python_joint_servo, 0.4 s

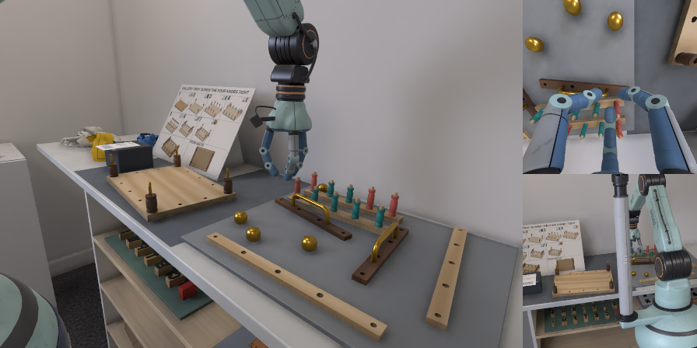R joints -3 30 95 0 48 -51, 512 29 102, -1 0 -100, 58 81 0, 27, tips 0 -21 146, 19 11 147, -18 11 147. Torso joints 280. Base. Camera 33 -362 284, 69 66 -30, 70 -71 3
arm.servo_j([-0.053, 0.523, 1.659, -0.004, 0.833, -0.893])
arm.gripper.move(0.027)
arm.move_thumb(0.000, -0.021, 0.146)
arm.move_index(0.019, 0.011, 0.147)
arm.move_middle(-0.018, 0.011, 0.147)
torso.move(0.280)
base.move(0.000, 0.000, 0.000)

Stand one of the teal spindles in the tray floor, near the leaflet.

arm.servo_j([0.013, 0.670, 1.412, 0.003, 0.925, -0.961])
arm.move_index(0.019, 0.011, 0.146)
